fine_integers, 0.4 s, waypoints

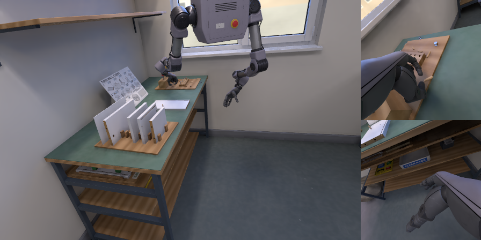R 147 -159 737, -69 36 -63, 69 60 -41, 96, tips 15 -12 123, 26 105 124, 5 106 125, -16 106 122, -40 102 103. L 547 217 845, 0 0 -100, -38 92 0, 7, tips 16 -31 108, 22 -62 109, 5 -44 74, -11 -40 66, -27 -38 59. Base. Camera -1197 559 1417, 86 -18 -47, -26 -96 -11
14667,-15883,73735,-11224,-19555,435,9600,1504,-1212,12304,2592,10547,12442,500,10636,12531,-1611,10623,12173,-3973,10205,10317,54714,21658,84522,6094,-30788,-24,660,1560,-3110,10848,2223,-6181,10928,500,-4357,7396,-1127,-3964,6585,-2712,-3797,5926,0,0,0

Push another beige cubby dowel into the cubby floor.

14667,-15881,73738,-11223,-19556,434,9600,1499,-1201,12307,2592,10539,12445,500,10631,12533,-1610,10615,12175,-3972,10200,10320,55125,20701,81714,8403,-30298,-19,712,1552,-3104,10848,2234,-6185,10924,500,-4358,7406,-1149,-3994,6539,-2730,-3790,5873,-22,-5,0
